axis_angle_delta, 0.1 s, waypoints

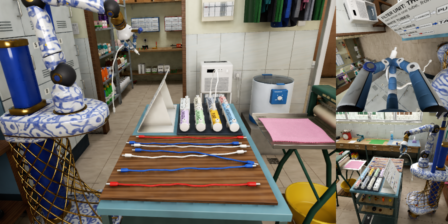R 334 259 1218, 14 65 -75, -60 -54 -59, 0, tips 0 -8 148, 5 3 146, -7 6 148. Base. Camera 691 -996 1345, -13 92 -37, 99 13 -4

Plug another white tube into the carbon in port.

position: 0.0 -0.1 0.0; rotation: -0.86 -0.28 0.43 0.2; thumb: 0.0 0.8 -0.4; index: -0.7 -0.4 -0.4; middle: 0.9 -0.7 -0.6
base: 0.0 0.9 0.1
